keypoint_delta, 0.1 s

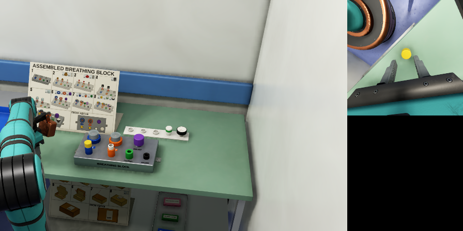R -510 989 1099, 1 100 0, -81 1 58, 44. Base. Camera 1845, 3 57 82, 100 -5 0

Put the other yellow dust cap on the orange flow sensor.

R495510499499501500499500500 B500500500
